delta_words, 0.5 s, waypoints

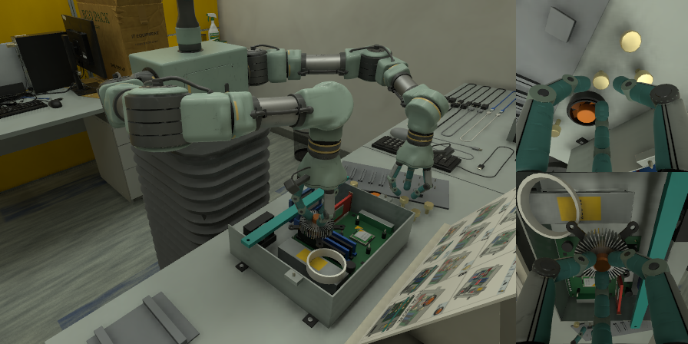R 116 442 559, 0 100 0, -24 0 97, 16, tips 0 -16 146, 14 8 146, -13 8 146. L 403 531 779, 0 100 0, 57 0 -82, 31, tips 0 24 147, 21 -12 147, -20 -12 147. Base. Camera 587, -1 51 86, 100 2 0

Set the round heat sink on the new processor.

R right 124 down 5 away 77 ccw 1 close 15t500518490i478487486m522487485 L right 0 open 1t500500500i500500500m500500500 B500500500
